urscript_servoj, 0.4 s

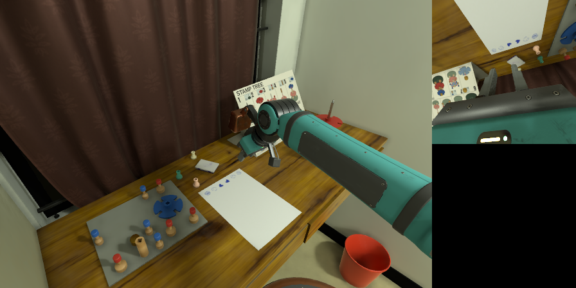R joints 27 -31 120 4 59 -9, 423 -168 161, 49 -18 -85, 32 95 -1, 32. Camera 119 359 617, 52 -64 -56, -79 -61 -4
servoj([0.4701, -0.5369, 2.1022, 0.0750, 1.0323, -0.1632])
rq_move(180)

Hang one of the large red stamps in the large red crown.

servoj([0.1044, -0.5465, 2.1289, -0.0410, 1.0094, 0.0760])
